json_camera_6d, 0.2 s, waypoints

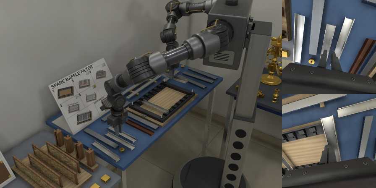R 202 -114 2013, 3 85 53, 62 -43 66, 1. L -118 200 1618, 1 84 54, 62 -43 66, 14. Base. Camera 1949, -1 -84 -54
{"right": {"position": [0.202, -0.114, 2.013], "rotation": [-0.787, -0.304, 0.537, 0.616, -0.430, 0.660], "gripper": 0.001}, "left": {"position": [-0.118, 0.200, 1.618], "rotation": [-0.787, -0.325, 0.525, 0.617, -0.434, 0.656], "gripper": 0.014}, "base": [0.000, 0.000, 0.000]}

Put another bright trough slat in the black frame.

{"right": {"position": [0.207, -0.072, 1.981], "rotation": [-0.787, -0.302, 0.538, 0.616, -0.430, 0.660], "gripper": 0.000}, "left": {"position": [-0.118, 0.207, 1.623], "rotation": [-0.787, -0.328, 0.523, 0.617, -0.431, 0.658], "gripper": 0.014}, "base": [0.000, 0.000, 0.000]}
